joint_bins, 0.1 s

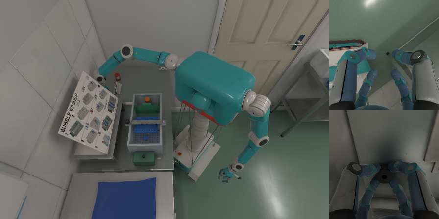R joints 56 87 -96 58 120 -51 -110, 380 -723 818, 7 -7 -99, 11 99 -6, 23, tips 0 -17 122, 18 0 122, 0 19 122, -18 0 122. L joints -12 24 -32 46 -37 7 -53, 175 372 413, 45 -15 -88, 57 80 16, 40, tips 0 27 123, 26 0 123, 0 -26 123, -26 0 123. Torso joints 443. Base. Camera 754 269 1883, -44 -39 -81, -65 76 -1

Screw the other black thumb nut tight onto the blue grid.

134 137 130 139 122 122 131 16 128 128 128 128 128 128 128 128 128 128 128 128 128 128 128 128 128 128 128 80 128 128 128 128 128 128 128 128 128 128 128 128 128 128 128 128
